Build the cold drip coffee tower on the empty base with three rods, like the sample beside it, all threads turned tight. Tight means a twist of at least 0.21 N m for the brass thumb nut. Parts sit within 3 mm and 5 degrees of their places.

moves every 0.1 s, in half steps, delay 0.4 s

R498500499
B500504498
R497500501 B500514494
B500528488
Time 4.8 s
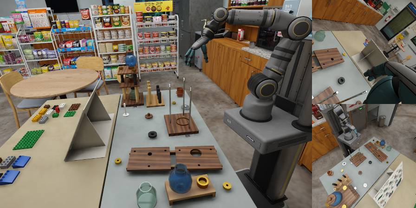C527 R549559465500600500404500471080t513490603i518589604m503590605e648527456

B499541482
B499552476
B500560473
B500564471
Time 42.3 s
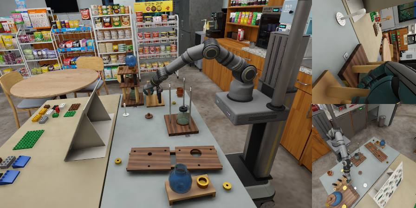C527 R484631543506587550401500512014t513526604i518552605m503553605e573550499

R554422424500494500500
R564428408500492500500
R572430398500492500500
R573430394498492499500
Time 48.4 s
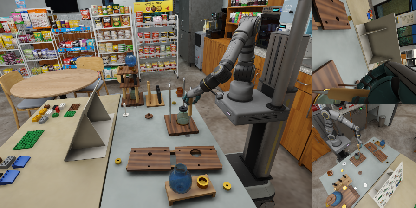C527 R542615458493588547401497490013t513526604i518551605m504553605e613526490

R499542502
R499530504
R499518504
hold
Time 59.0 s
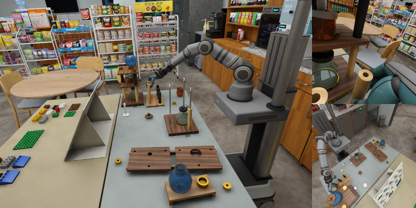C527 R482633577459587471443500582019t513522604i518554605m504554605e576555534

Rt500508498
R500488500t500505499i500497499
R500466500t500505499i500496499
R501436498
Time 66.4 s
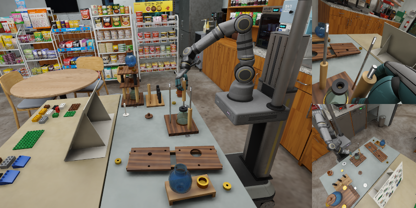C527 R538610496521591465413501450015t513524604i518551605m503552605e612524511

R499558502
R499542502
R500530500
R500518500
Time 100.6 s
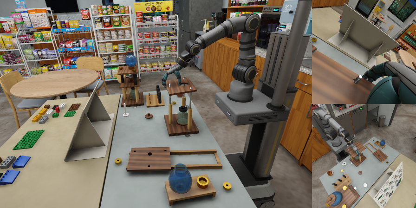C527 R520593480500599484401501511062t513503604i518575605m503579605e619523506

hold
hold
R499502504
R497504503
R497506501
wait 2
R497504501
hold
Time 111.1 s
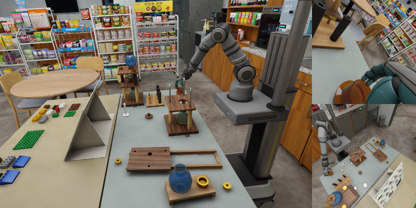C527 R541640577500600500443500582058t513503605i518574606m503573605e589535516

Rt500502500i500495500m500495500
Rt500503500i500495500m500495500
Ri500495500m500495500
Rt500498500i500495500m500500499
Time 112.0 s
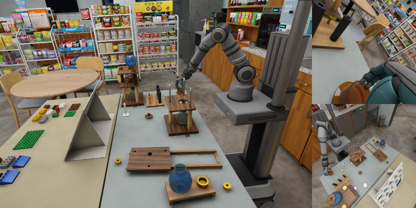C527 R541640577500600500443500582047t513505605i518564606m503564605e589535516

R499464497m500494499
R498442489500496500500
R497428471500490500500
R497418448500482500500
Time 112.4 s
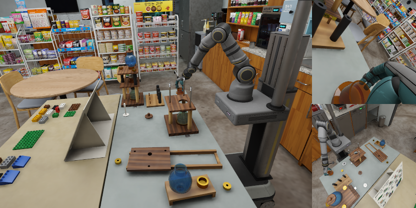C527 R541640577500600500443500582044t513507604i518564605m503564605e590535516

R495410424501472498500
R495404405501466498500
R495402394500462500500
R494400392500460500500
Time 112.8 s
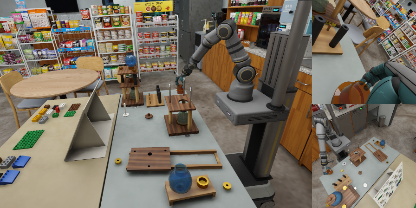C527 R541630574500600500439500579044t513507604i518563605m503563605e599529515

R492400389498460499500
R492398389498460499500
R493398387498460499500
R493398387498458499500
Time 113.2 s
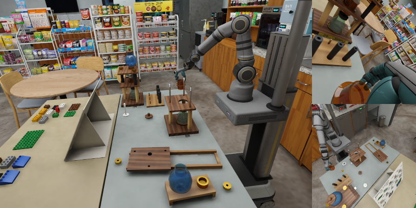C527 R540614558500600501425499566044t513507604i518563605m503563605e619524511

R492398389498458499500
R492398389498458499500
R492398389498460499500
R493400387500460500500
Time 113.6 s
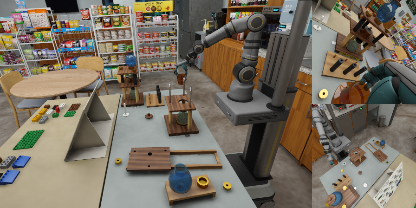C527 R539600542500600501413499550044t513507604i518563605m503563605e631523510

R492404385500458500500
R491414380500456500500
R491428374498454499500
R491448374498454499500
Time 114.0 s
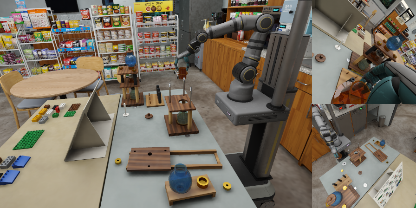C527 R538581522500600501403500526044t513507604i518563605m503563605e642525512

R492468378498454499500
R492490391498460499500
R493508411500466500500
R495532430500474500500
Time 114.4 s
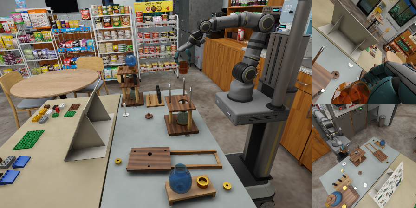C527 R537568502500600501400500501044t513507604i518563605m503563605e641525514

R496558444500478500500
R495586454498482499500
R496612463498486499500
R497620471498490499500
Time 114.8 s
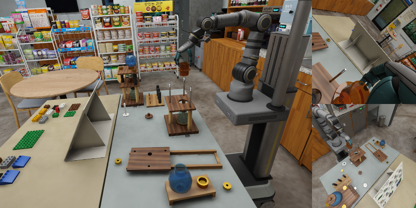C527 R536569486500600501402500480044t513507604i518563605m503563605e637524514

R498614480500492500500t501512500i499493499
R500594487
R499572491
R499546496500498500500
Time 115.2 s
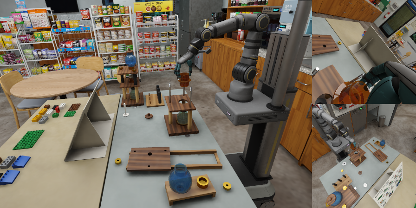C527 R535585479500600500404500472044t513507604i518563605m503563605e633524512

R499524497
hold
hold
hold
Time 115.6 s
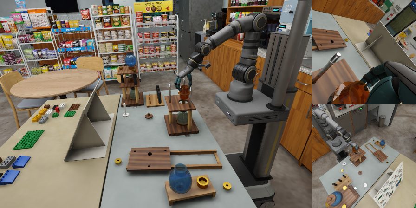C527 R535598477500600501405500469044t513506605i518563605m503563605e629523510

hold
R493500502
R490502503
R490506503
R493510502
R497512501
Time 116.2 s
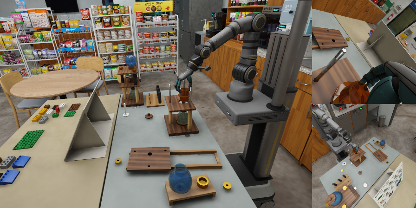C527 R535599477500600501405500469044t513506605i518563605m503563605e628523510

R498512499
R500512500
R500512500
R499514502
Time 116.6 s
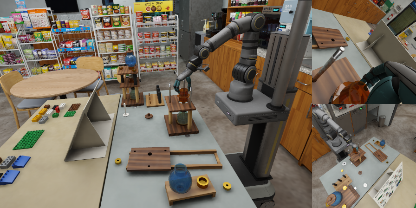C527 R534601477500600501405500469044t513506605i518563605m503563605e627523509

R497514501
R497514501
R499514502
R499514502
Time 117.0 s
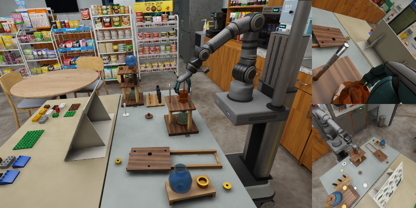C527 R534603477500600501405500469044t513506605i518563605m503563605e626523509

R499514502
R498512499
R500512500
R500512500t499513499m501495499
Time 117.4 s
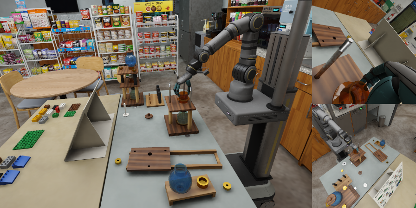C527 R534606477500600501405500469044t513506605i518563605m503563605e625523508

R499512502
R499510502
hold
hold
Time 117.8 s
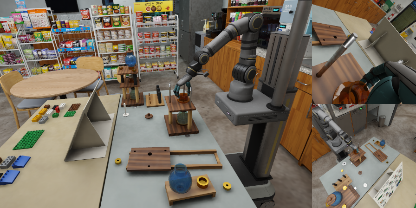C527 R534607477500600501405500469044t513506605i518563605m503563605e624523508

hold
Rt501506500i500496500m500497500
Rt501500500i500499500m500499500
Rt500499500i500501500m500501500
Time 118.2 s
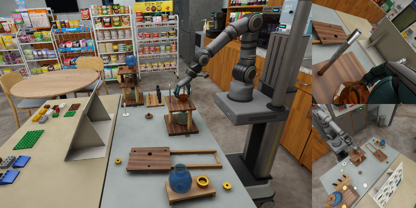C527 R534609477500600501405500469044t512507605i518563605m504563605e623523508

Rt500499500i500502500m500502500
Rt499498500i500503500m500503500
Rt500498500i500503500m500503500
Rt500492500i500512500m500512500
Rt500494500i500512500m500512500
Rt500497500
Rt500502500
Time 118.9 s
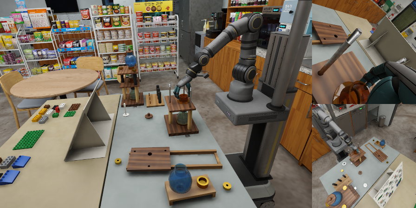C527 R534609477500600501405500469049t512504605i518566606m504565606e623523508

R497486501
R497464501
R497432501
R499402502
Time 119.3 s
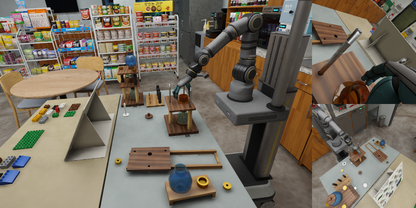C527 R534609477500600501405500469067t512498605i518578606m504577606e623523508

R499388502
R499394504500502500500
R493414513500504500500
R487438525500506500500
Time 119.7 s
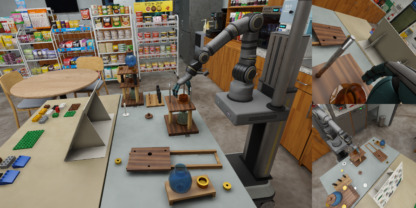C527 R534602477500600501405500469065t512500605i518578606m504578606e627523509

R478454545500512500500
R467466569500518500500
R459474587500524500500
R454486596500526500500
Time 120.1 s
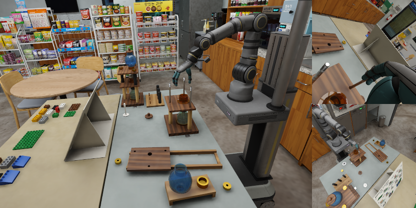C527 R534586478500600501405500470065t512500605i518578606m504578606e631524511

R454506596500526500500
R455530592500524500500
R455552592500524500500
R454572596500526500500
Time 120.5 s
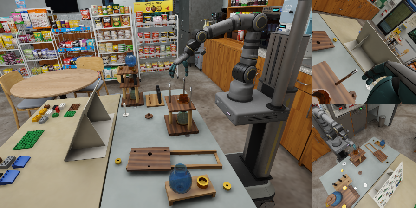C527 R529580488500600500402500480065t512500605i518578606m504578606e630523511

R452586602500528500500
R450594605500528500500
R450596607502528501500
R450596605502528501500
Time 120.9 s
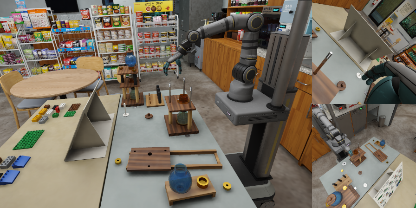C527 R521585503500600500400500494065t512500605i518578606m504578606e623523509

R450594605502528501500
R451594604500528500500
R455588599499528502500e407542510
R461578586499524502500
